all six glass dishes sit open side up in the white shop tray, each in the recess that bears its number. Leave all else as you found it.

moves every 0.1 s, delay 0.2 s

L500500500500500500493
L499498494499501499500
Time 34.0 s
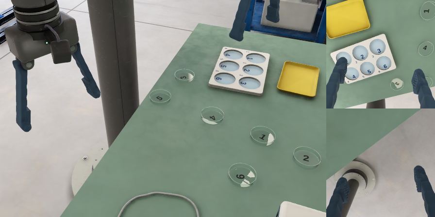C539 R457603371500600500425500433124e380550400 L557595435500600500425500433124e600535506

L497495484498502498486
L495494470496503497500
L493497458495504496493
L492501450494505495500
L491505445493506495493
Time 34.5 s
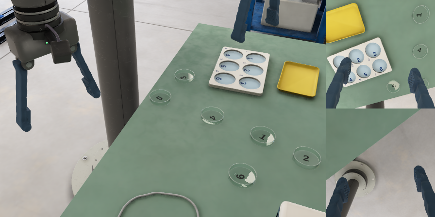C539 R457603371500600500425500433124e380550400 L556593427503600497423500436103e597535500

L490509442493506495500
L489512440492506495493
L489517440492505495500e468522464
L489520440492505495493
L489525441492505495500
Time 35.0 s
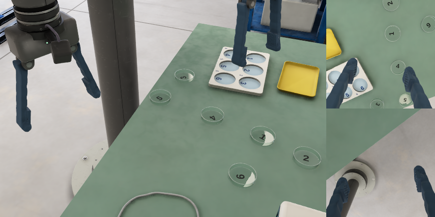C539 R457603371500600500425500433124e380550400 L551598400510599486418500443084e585540484

L489528441492506495493
L489532441491506495500
L489534441491506495500
L488537443491506495500
L489537447491506495500
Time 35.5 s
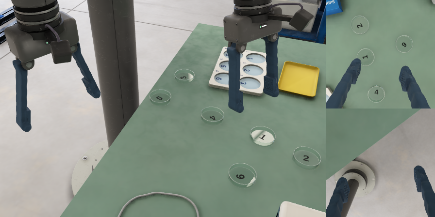C539 R457603371500600500425500433124e380550400 L546611375514596476414500450075e568550470

L491535455491505496500
L493533464492504496500
L495525476494503497500
hold
hold
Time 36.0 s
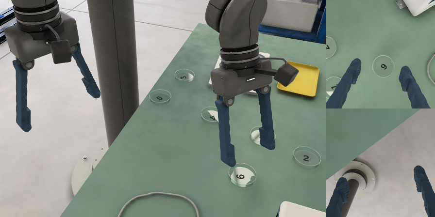C539 R457603371500600500425500433124e380550400 L543624358517593467411500455075e549557462

hold
hold
L500503499499500500497
L501511498
L501521497500500500490
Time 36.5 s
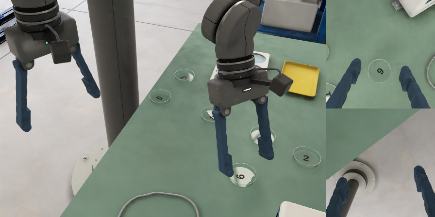C539 R457603371500600500425500433124e380550400 L543625358517592465410500455075e549558462

L501523497
L500519498
L500511499
hold
hold
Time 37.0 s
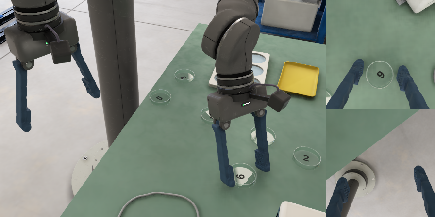C539 R457603371500600500425500433124e380550400 L543633357517592465410500455065e545561461

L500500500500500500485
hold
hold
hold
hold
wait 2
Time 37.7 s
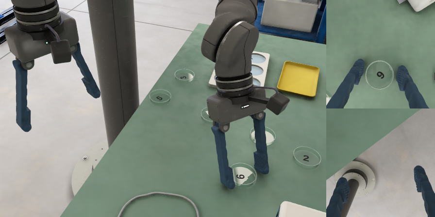C539 R457603371500600500425500433124e380550400 L543633357517592465410500455054e544561461

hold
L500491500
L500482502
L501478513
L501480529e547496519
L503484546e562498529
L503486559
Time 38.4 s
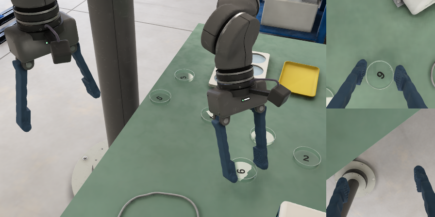C539 R457603371500600500425500433124e380550400 L543628359518592465410500455055e553560464

L503488567
L502490571
L502494572
L502497572
L502500572
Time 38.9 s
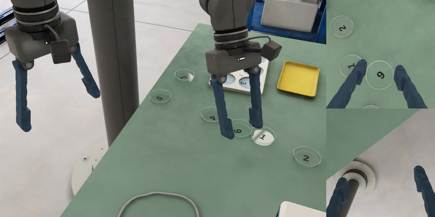C539 R457603371500600500425500433124e380550400 L544621388518591463410500456054e579559481

L502502572
L503505572
L502508571
L502509568
L502511563
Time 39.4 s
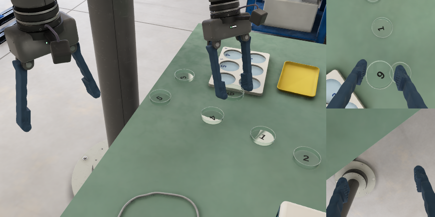C539 R457603371500600500425500433124e380550400 L545622415518592464410500456054e594559500

L502511551
L501511538
L500509523
hold
hold
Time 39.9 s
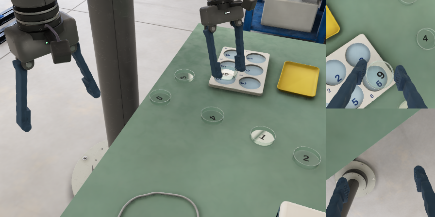C539 R457603371500600500425500433124e380550400 L545626438517592465410500456054e600561513

hold
hold
L500506500
L500511500
L500513500
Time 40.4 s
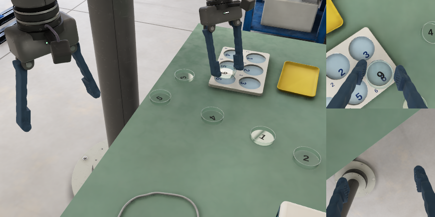C539 R457603371500600500425500433124e380550400 L546628439517592465410500455054e600561513

L500510500500500500510
L500506500500500500506
hold
hold
hold
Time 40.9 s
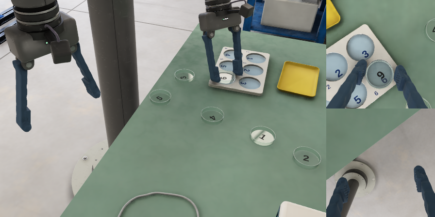C539 R457603371500600500425500433124e380550400 L546631439517592465410500455064e599564514

hold
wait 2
L500490500
L498481499
L490476494501502501500
L478479489503504502505
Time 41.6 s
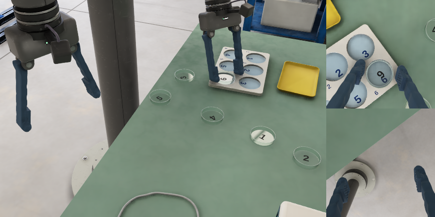C539 R457603371500600500425500433124e380550400 L545627439517592465410500456060e600562513

L466484484506506502500
L457488480507507503510
L451492477508508503500
L449496476508508503515
L447500476508509503500
